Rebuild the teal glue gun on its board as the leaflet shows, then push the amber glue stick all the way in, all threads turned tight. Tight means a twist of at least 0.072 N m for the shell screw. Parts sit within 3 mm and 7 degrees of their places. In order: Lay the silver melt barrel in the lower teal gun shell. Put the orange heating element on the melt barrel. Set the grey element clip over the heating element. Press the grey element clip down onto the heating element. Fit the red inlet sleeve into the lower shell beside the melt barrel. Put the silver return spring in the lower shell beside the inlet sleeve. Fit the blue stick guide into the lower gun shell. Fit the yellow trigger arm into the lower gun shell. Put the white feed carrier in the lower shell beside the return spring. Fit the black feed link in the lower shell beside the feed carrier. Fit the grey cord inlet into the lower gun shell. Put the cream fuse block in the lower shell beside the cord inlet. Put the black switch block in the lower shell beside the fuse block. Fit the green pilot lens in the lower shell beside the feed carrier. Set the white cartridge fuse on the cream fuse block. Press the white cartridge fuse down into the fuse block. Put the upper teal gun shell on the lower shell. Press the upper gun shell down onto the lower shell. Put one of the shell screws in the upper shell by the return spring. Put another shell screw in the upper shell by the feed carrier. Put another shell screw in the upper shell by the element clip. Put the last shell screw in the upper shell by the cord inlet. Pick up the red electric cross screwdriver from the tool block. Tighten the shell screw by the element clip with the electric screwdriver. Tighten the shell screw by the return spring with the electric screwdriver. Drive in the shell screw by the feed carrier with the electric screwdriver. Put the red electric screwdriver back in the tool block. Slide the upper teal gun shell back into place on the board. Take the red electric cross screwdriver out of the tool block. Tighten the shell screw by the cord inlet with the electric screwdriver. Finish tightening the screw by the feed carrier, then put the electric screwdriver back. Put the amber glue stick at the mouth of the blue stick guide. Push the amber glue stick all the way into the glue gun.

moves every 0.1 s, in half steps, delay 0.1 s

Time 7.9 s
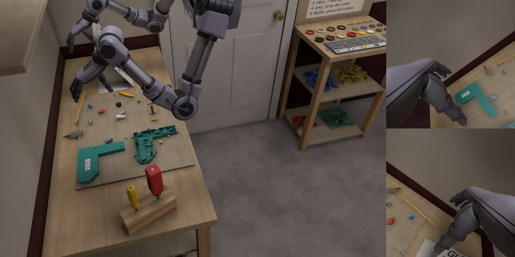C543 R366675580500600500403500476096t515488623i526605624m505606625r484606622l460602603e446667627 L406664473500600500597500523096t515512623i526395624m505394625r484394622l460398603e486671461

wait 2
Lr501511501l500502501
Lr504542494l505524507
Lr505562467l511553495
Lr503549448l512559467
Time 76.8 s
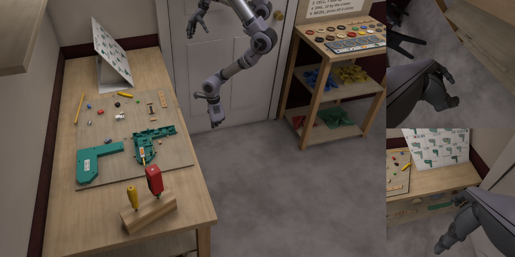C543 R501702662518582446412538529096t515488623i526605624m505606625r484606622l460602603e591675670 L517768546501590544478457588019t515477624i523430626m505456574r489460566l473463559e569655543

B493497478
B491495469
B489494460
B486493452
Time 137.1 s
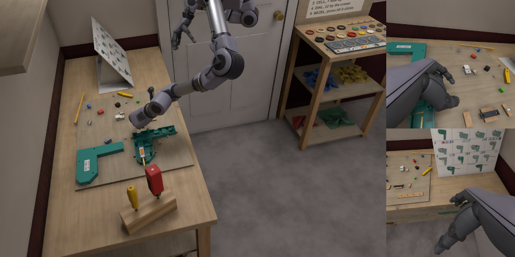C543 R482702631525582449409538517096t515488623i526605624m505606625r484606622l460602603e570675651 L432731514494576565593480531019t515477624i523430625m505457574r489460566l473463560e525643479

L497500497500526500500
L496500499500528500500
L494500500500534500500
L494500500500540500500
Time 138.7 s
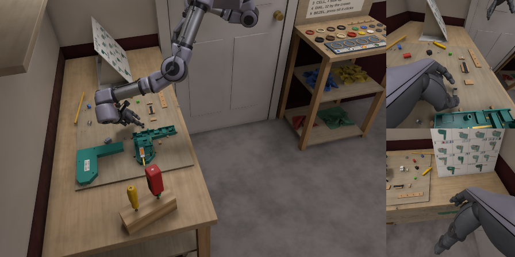C543 R482702631525582449409538517096t515488623i526605624m505606625r484606622l460602603e570675651 L430735513563576513538484409019t515477624i523430625m505457574r489460566l473463560e476662504

hold
hold
hold
hold
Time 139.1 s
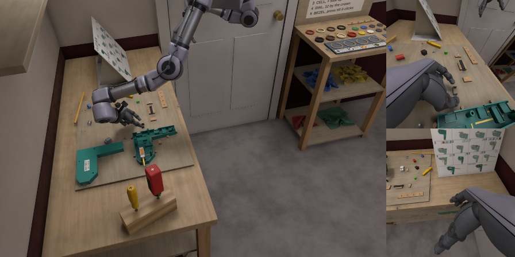C543 R482702631525582449409538517096t515488623i526605624m505606625r484606622l460602603e570675651 L430736513564576509533483407019t515477624i523430625m505457574r489460566l473463560e473662507

L505506509500496500500
L509514518500494500500
L508530515
L502538507500498500500
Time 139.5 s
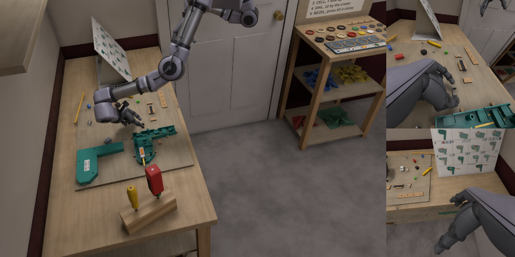C543 R482702631525582449409538517096t515488623i526605624m505606625r484606622l460602603e570675651 L431737514564576510535483408019t515477624i523430625m505457574r489460566l473463560e475663507

L499528502
L500516500
hold
hold
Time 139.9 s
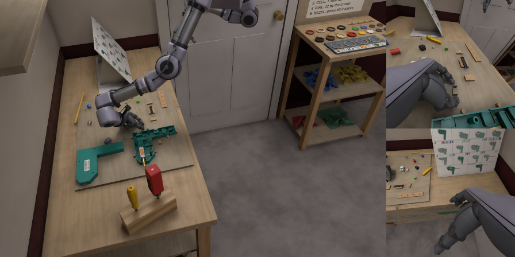C543 R482702631525582449409538517096t515488623i526605624m505606625r484606622l460602603e570675651 L431743515564576511536483408018t515477624i522431625m505457574r489460566l473463560e471664511

hold
L500500500
hold
hold
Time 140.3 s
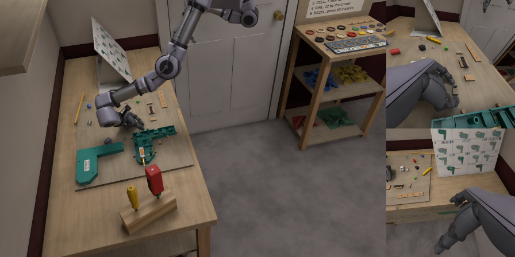C543 R482702631525582449409538517096t515488623i526605624m505606625r484606622l460602603e570675651 L431743515564576511535483408018t515477624i522431625m505457574r489460566l473463560e471664511

Lt500499500
Lt500495500i500504500
hold
L501500498t500496500i500504500
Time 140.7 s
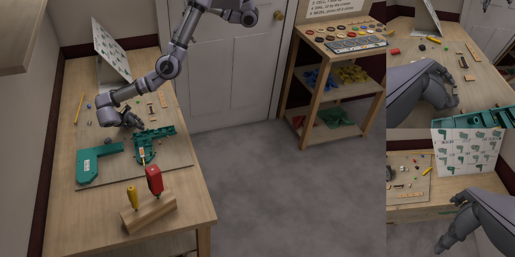C543 R482702631525582449409538517096t515488623i526605624m505606625r484606622l460602603e570675651 L431743515564576511536483408017t515476624i522431625m505457574r489460566l473463560e471664511

Lt500496500i500504500
Lt500496500i500504500
Lt500496500i500504500
Lt501495499i500505499
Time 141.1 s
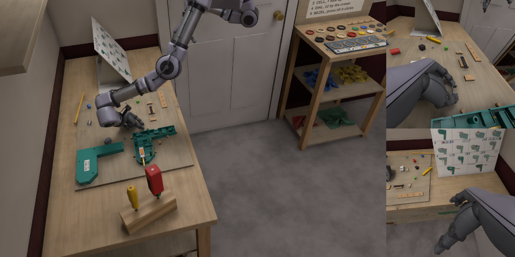C543 R482702631525582449409538517096t515488623i526605624m505606625r484606622l460602603e570675651 L431743515564576511536483408009t515471625i522436626m505457574r489460566l473463560e472664511

Lt502482494i499517493m500500497r500499498l500500498
Lt504470488i498528486r500500497
Lt504468485i497531483m500500497r500500497l500500497
Lt505467485i497532484m500500497r500500497
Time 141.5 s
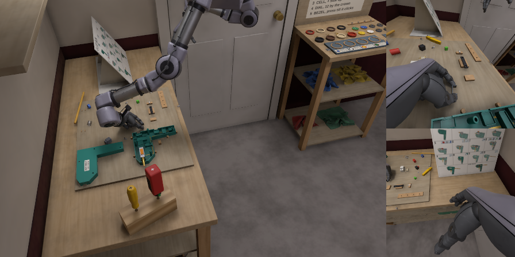C543 R482702631525582449409538517096t515488623i526605624m505606625r484606622l460602603e570675651 L431743515564576510536483408006t513468624i522439625m505457571r489460564l473463558e472664511

Lt507468485m500500497r500500497l500500498
Lm500500497r500500497l500500498
Li497532483m500500497r500499497l500500498
L499500502
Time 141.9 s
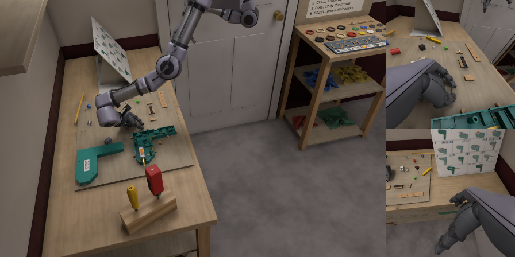C543 R482702631525582449409538517096t515488623i526605624m505606625r484606622l460602603e570675651 L431743515564576510536483408005t512467623i522438625m505456568r489460560l473463555e472664511

L499494502t508469486m500500497r500499498l500499498
L500486500
L501476498t509469486m500499498r500499498l500499498
L501472498
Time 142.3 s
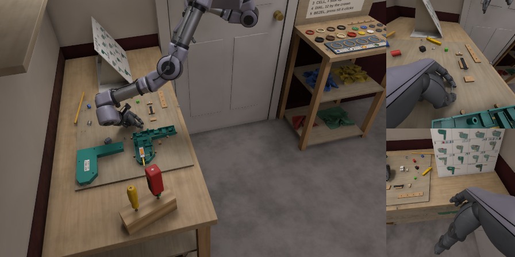C543 R482702631525582449409538517096t515488623i526605624m505606625r484606622l460602603e570675651 L431741515564576510536483408005t511467623i522438625m505456564r488459557l473462553e473664510

L502480501
Lt510469486m500499499r500499499l500499499
hold
hold
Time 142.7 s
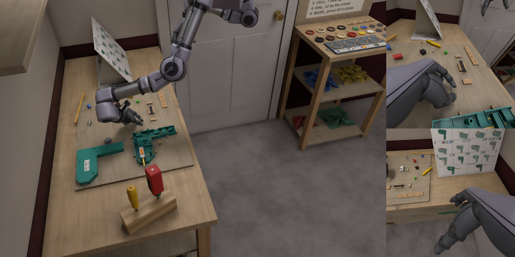C543 R482702631525582449409538517096t515488623i526605624m505606625r484606622l460602603e570675651 L431738515564576510536483408005t512467623i522438625m505455563r488457556l472461551e476663506

L501486483485486508500
L506472468472472518500
L515470458464464524500
L513476459460458526500
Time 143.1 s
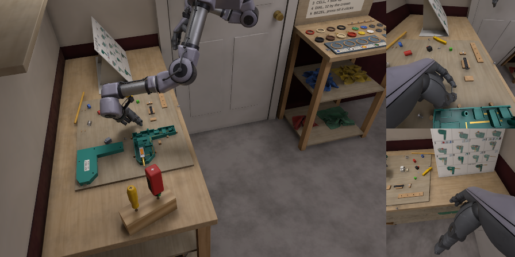C543 R482702631525582449409539517096t515488623i526605624m505606625r484606622l460602603e570675652 L432734510556583507549474417006t513467623i522438625m505455563r488457555l472460551e486661498

L512482461458456528500
L511486462460458529500
L511490465461462528500t510468486i498533482l500499500
L510492466465464526500
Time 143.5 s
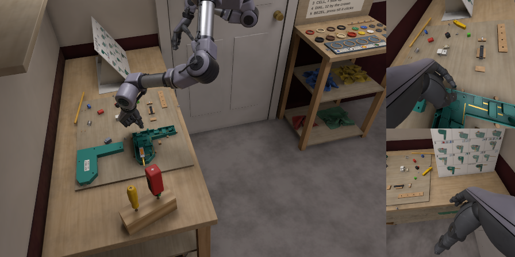C543 R482702631525582449409539517096t515488623i526605624m505606625r484606622l460602603e570675652 L434731501538592494577465446006t513467623i522438625m505455563r488457555l472460551e504646479

L509492468467466524500
L509494468467466524500
L509496468464464524500
L508498465461464525500
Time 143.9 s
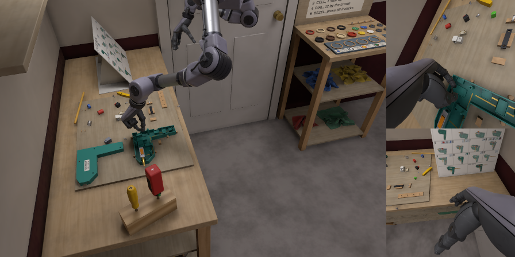C543 R482702631525582449409538517096t515488623i526605624m505606625r484606622l460602603e570675651 L435729494525594478592470477006t515468624i522438625m505455563r488457555l472460551e514641476

L508498462458460528500
L508500460457458529500
L509502458456458528500
L509506458456458528500
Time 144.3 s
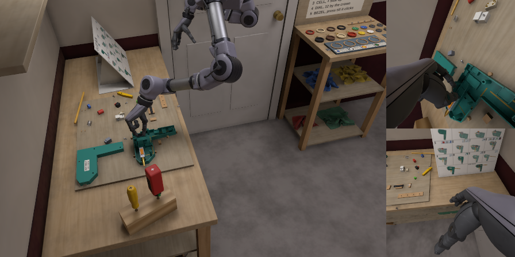C543 R482702631525582449409538517096t515488623i526605624m505606625r484606622l460602603e570675651 L436729484517589457598487512007t515468624i522438625m505455563r488457555l472460551e526652487

L508508460456458528500
L508510460457458526500
L507520461457458526500
L505526465461464522500
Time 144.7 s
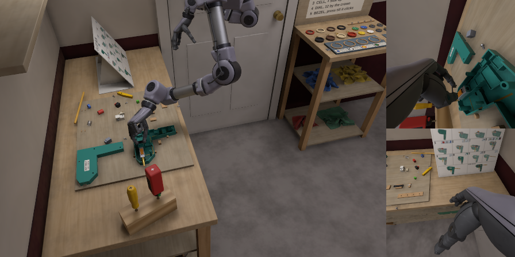C543 R482702631525582449409538517096t515488623i526605624m505606625r484606622l460602603e570675651 L438730475517575436589515542007t515468624i522438625m505455563r488457555l472460551e528666503

L503518481476478513500
L501506493
hold
hold
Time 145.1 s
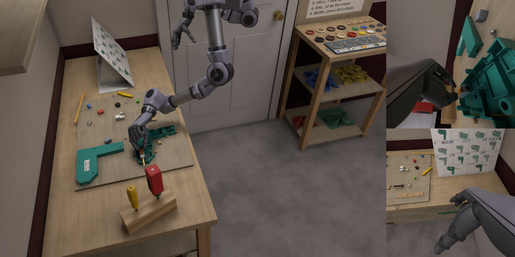C543 R482702631525582449409538517096t515488623i526605624m505606625r484606622l460602603e570675651 L439733471520567428581530550007t515468624i522438625m505455563r488457555l472460551e523672512

L500508500498504493500
L500512500496506489500
L500514500496504492500
L500514500
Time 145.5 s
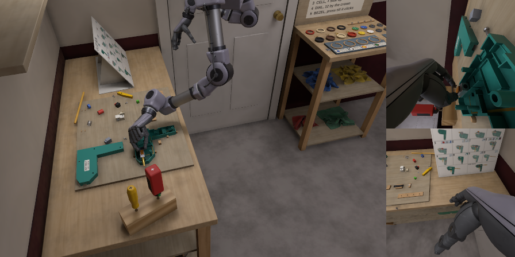C543 R482702631525582449409538517096t515488623i526605624m505606625r484606622l460602603e570675651 L439734471522564427584526548007t515468624i522438625m505455563r488457555l472460551e522673513

L500512500
L502510501
L502512501
L504514501
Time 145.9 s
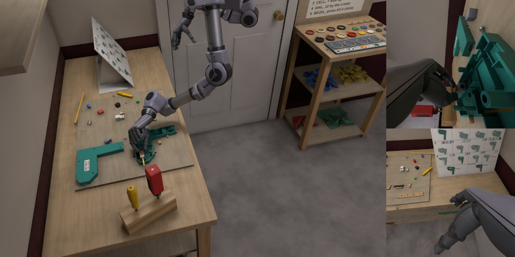C543 R482702631525582449409538517096t515488623i526605624m505606625r484606622l460602603e570675651 L438736471522564426584526547007t515468624i522439625m505455563r488457555l472460551e521674514

L503510500
hold
hold
L504510501
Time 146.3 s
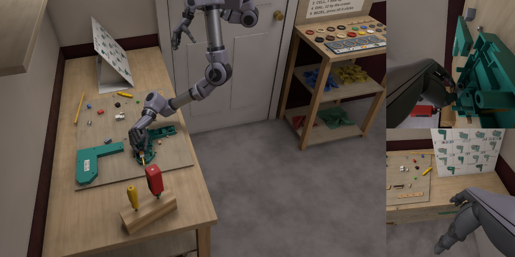C543 R482702631525582449409538517096t515488623i526605624m505606625r484606622l460602603e570675651 L438737471521564426584527547006t514468624i522438625m505455563r488457555l472460551e521674514

L504512501
hold
hold
L504508501
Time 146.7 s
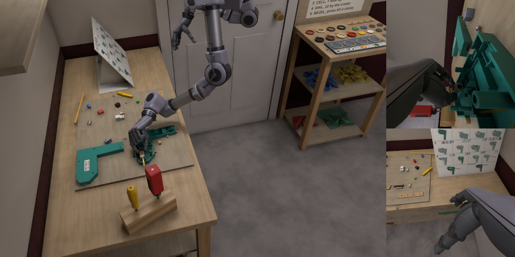C543 R482702631525582449409538517096t515488623i526605624m505606625r484606622l460602603e570675651 L438737471521564426584527547006t514468624i522439625m505455563r488457555l472460551e521674514

hold
hold
hold
L504510501
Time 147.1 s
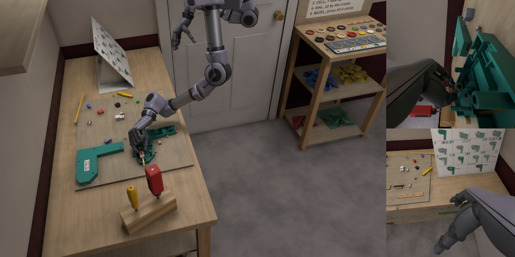C543 R482702631525582449409538517096t515488623i526605624m505606625r484606622l460602603e570675651 L438737471521564426584527547006t514468624i522439625m505455563r488457555l472460551e520674514

L504514501
hold
hold
Lt508468485i498530484
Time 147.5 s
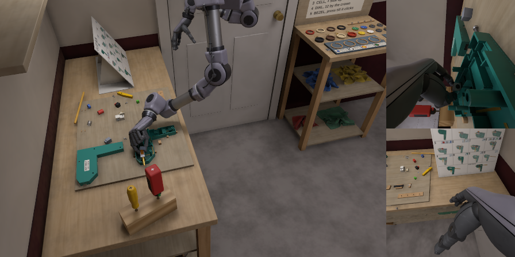C543 R482702631525582449409538517096t515488623i526605624m505606625r484606622l460602603e570675651 L438739471521564426584526547003t514466624i521441624m505455563r488457555l472460551e520674515

hold
hold
hold
L502500501500500500500
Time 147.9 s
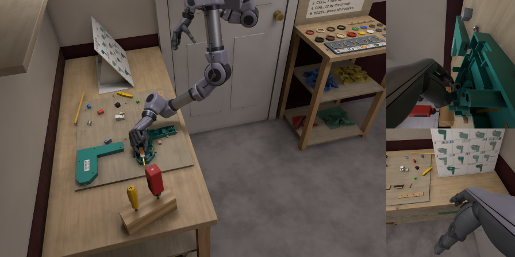C543 R482702631525582449409538517096t515488623i526605624m505606625r484606622l460602603e570675651 L438738471521564426584526547004t514467624i521441624m505455563r488457555l472460551e520674515

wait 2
L500502500
hold
Lt505482494i499516493
Lt500499500i500500501
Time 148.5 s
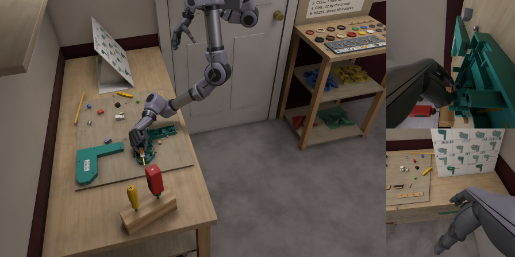C543 R482702631525582449409538517096t515488623i526605624m505606625r484606622l460602603e570675651 L438738471521564426584527547004t514467624i521441624m505455563r488457555l472460551e520674515

Lt500501500i500499500
hold
Lt501500499i500500499
Lt501501500
Lt500504500i500496500
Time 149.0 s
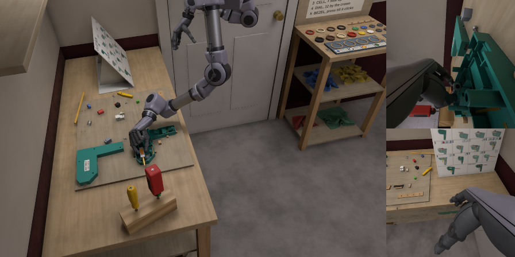C543 R482702631525582449409538517096t515488623i526605624m505606625r484606622l460602603e570675651 L438739471521564426584526547007t514469624i522439625m505455563r488457555l472460551e520674515

Lt500504500
Lm500500501r500500501
Lt501502500m500501505r500502505l500502504
Li500499501m500500506r500501505l501503505
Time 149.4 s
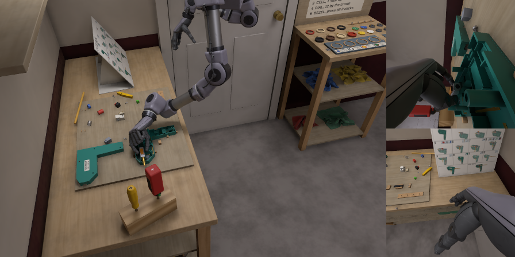C543 R482702631525582449409538517096t515488623i526605624m505606625r484606622l460602603e570675651 L438739471521564426584526547013t514473624i522435625m505455564r488457556l472460551e520674515

Lm500500506r500501505l501502506
L500496500m500501505r500501505l500501504
L503488500501500498500m500501504r500501505l500500503
L503476500i500499500m500501503r500501503
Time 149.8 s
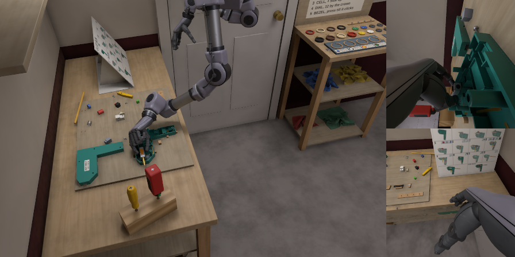C543 R482702631525582449409538517096t515488623i526605624m505606625r484606622l460602603e570675651 L438738471521564426584526547014t515474624i522434626m505456571r489459563l473463558e520674515

L501464498r500501502l500500501
L500466500m500500501
Lm500500501
hold
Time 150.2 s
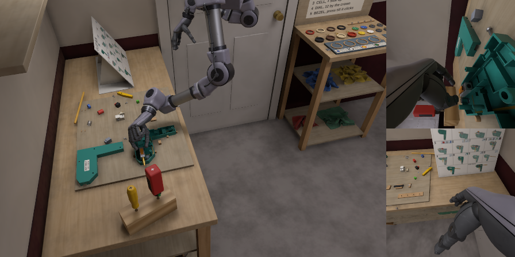C543 R482702631525582449409538517096t515488623i526605624m505606625r484606622l460602603e570675651 L439732471522564426584526547014t515474624i522433626m505456574r489460566l473463559e523672512

hold
Lt500501501i500498501
Lt500509502i501489502
Lt500522502i502476502
Lt500531499i503469498
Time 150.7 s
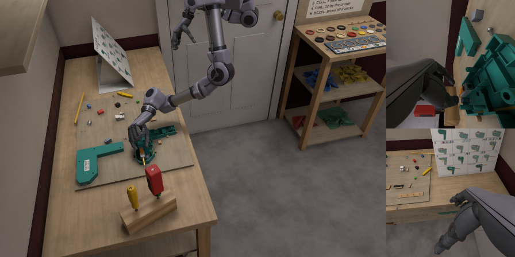C543 R482702631525582449409538517096t515488623i526605624m505606625r484606622l460602603e570675651 L439732471522564426584526547019t515477625i523429627m505457574r489460566l473463559e523672511

Lt500528497i502475496
hold
hold
hold
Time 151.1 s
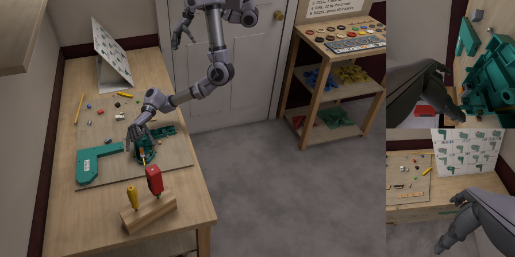C543 R482702631525582449409538517096t515488623i526605624m505606625r484606622l460602603e570675651 L439732471522564426584526547068t515510624i526396625m505457574r489460566l473463559e523672511

hold
L500480497505498481500t500495501i499506501
L497462495512498461500t500491501i499509501
L495462493518502447500t500489501i499511501
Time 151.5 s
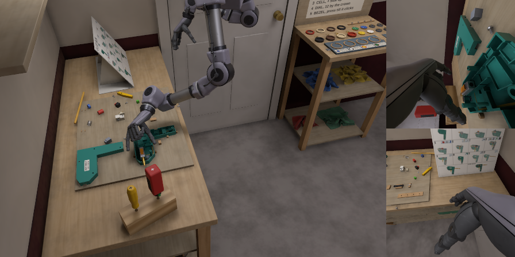C543 R482702631525582449409538517096t515488623i526605624m505606625r484606622l460602603e570675651 L439729471529564428586516549066t515509624i525399625m505457574r489460566l473463559e522672510

L497476495522504443500t500489499i499510499
L500484494525508442500t500489494i499510494
L498488493528510445500t500489490i499510490
L501490493532512446500t501490486i500509487
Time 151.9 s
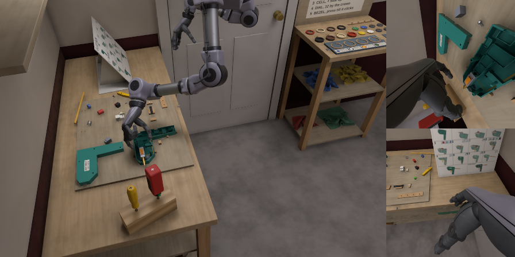C543 R482702631525582449409538517096t515488623i526605624m505606625r484606622l460602603e570675651 L440724469551559437586472543042t515493621i524415622m505457574r489460566l473463559e515668503

L500492494535514449500t501491489i500509490
L501492493539518454500t500491494i499509494
L501494493543520458500t500490498i499510498
L504496493546522463500t500494500i500505500
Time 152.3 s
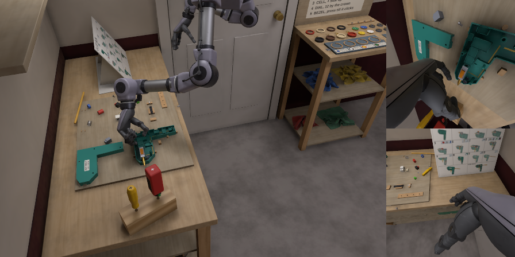C543 R482702631525582449409538517096t515488623i526605624m505606625r484606622l460602603e570675651 L440722468564553445572434521024t515481608i523427609m505457574r489460566l473463559e506663495

L502496494550522469500i500505500
L504496493552526476500i500504500
L504498493552528481500t500499500
L506500492554528488500t500498500i500501500
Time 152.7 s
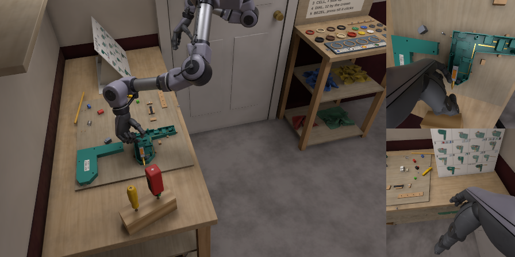C543 R482702631525582449409538517096t515488623i526605624m505606625r484606622l460602603e570675651 L441721467567557452556419481015t516476609i523434609m505457574r489460566l473463559e499652485

L506500492555528497500t500500499i500502500
L509500489556530505500t500493498i499508497m500500498r500499498l500500499
L509502489554528514500t500498500i500499500m500499500r500499500l500500501
L508504491550526521500i500497501m500500501
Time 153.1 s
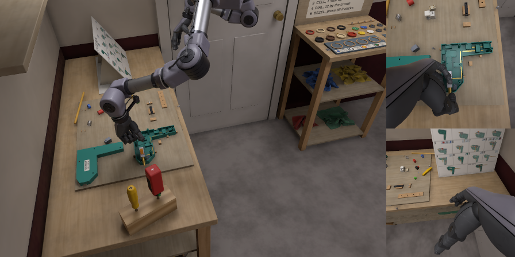C543 R482702631525582449409538517096t515488623i526605624m505606625r484606622l460602603e570675651 L442722465558573464545435439009t516472607i522439608m505456573r489460565l473463559e496638475

L509504489548526527500m500500501r500500501l500500501
L511508491542524530500
L511510491539522535500
L511514491532518537500
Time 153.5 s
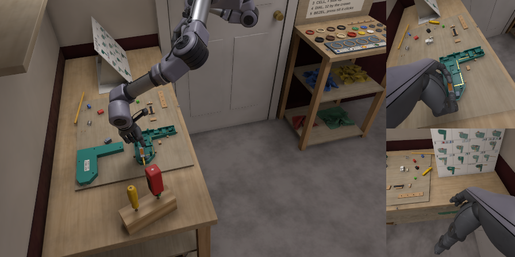C543 R482702631525582449409538517096t515488623i526605624m505606625r484606622l460602603e570675651 L443724464535592483540468414012t516472608i523435610m505456574r489460566l473463560e495625469

L511518491526516540500
L509530492522514539500
L508536494516512534500
L506528500510508522500
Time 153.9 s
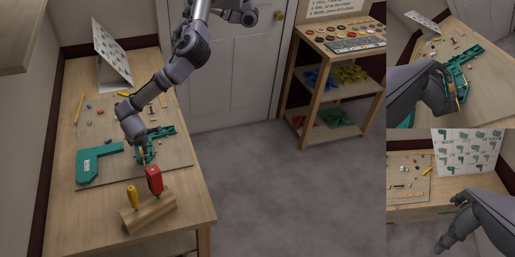C543 R482702631525582449409538517096t515488623i526605624m505606625r484606622l460602603e570675651 L444729463506600498535496406012t516472608i523435610m505456574r489460566l473463560e496624469

hold
hold
hold
L500512500
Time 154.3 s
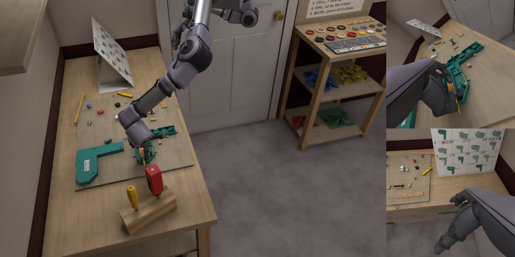C543 R482702631525582449409538517096t515488623i526605624m505606625r484606622l460602603e570675651 L444731463500600501533501405012t516472608i523435610m505456574r489460566l473463560e498629471

L500526500
L500532503
L499532502
L498528499
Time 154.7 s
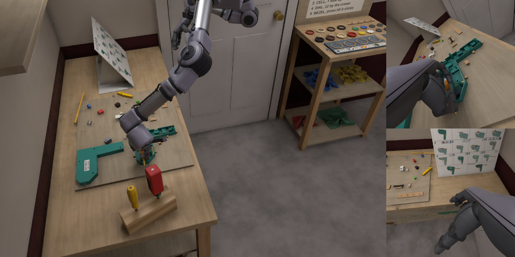C543 R482702631525582449409538517096t515488623i526605624m505606625r484606622l460602603e570675651 L444736463500600501533501405012t516472608i523435610m505456574r489460566l473463560e498635473

L500524500
L502520501
L500514500
L500506500
